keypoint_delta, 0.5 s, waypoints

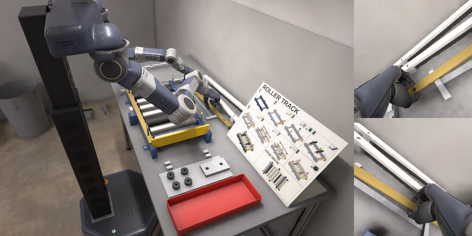R 175 768 1092, 0 100 0, 92 0 39, 5, tips 15 38 124, 15 71 125, 6 43 73, -10 40 65, -22 39 59. L 74 768 1327, 1 100 0, -92 1 -40, 6, tips 15 -34 124, 15 -65 125, 6 -44 72, -10 -40 63, -21 -39 57. Base. Camera 794, -1 61 79, 100 1 0

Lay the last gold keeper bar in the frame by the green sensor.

R495465500504500502496500498t502515494i502485496m500500494r500500495l501501495 L495465500505500502495500498t502484494i503517495m500500495r500500496l500499496 B500500500
